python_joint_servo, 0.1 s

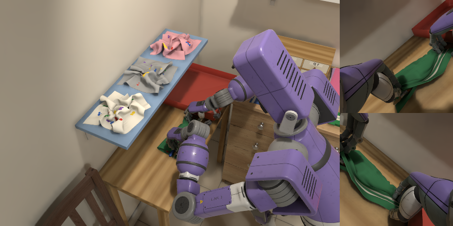R joints 78 61 -68 121 25 -58 62, 518 -194 18, 14 2 -99, 98 14 14, 24, tips 14 26 124, 21 65 125, 4 66 125, -13 66 122. L joints 82 23 -65 113 22 -91 60, 510 -10 51, 3 0 -100, -98 17 -3, 0, tips 16 -44 122, 20 -57 125, 4 -55 124, -12 -53 122. Torso joints 343. Base. Camera 117 732 1168, 34 -59 -73, -89 -46 -4
right.servo_j([1.355, 1.064, -1.179, 2.110, 0.436, -1.019, 1.075])
right.gripper.move(0.024)
right.move_thumb(0.014, 0.026, 0.124)
right.move_index(0.021, 0.065, 0.125)
right.move_middle(0.004, 0.066, 0.125)
right.move_ring(-0.013, 0.066, 0.122)
left.servo_j([1.435, 0.396, -1.137, 1.978, 0.388, -1.590, 1.056])
left.gripper.move(0.000)
left.move_thumb(0.016, -0.044, 0.122)
left.move_index(0.020, -0.057, 0.125)
left.move_middle(0.004, -0.055, 0.124)
left.move_ring(-0.012, -0.053, 0.122)
torso.move(0.343)
base.move(0.000, 0.000, 0.000)

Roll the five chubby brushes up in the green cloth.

right.servo_j([1.350, 1.056, -1.182, 2.094, 0.423, -1.010, 1.076])
right.gripper.move(0.010)
right.move_thumb(0.016, 0.037, 0.122)
right.move_index(0.020, 0.059, 0.124)
right.move_middle(0.004, 0.063, 0.124)
right.move_ring(-0.013, 0.061, 0.121)
left.servo_j([1.436, 0.396, -1.136, 1.977, 0.388, -1.590, 1.055])
left.move_thumb(0.017, -0.053, 0.118)
left.move_index(0.020, -0.049, 0.122)
left.move_middle(0.004, -0.054, 0.123)
left.move_ring(-0.012, -0.054, 0.122)
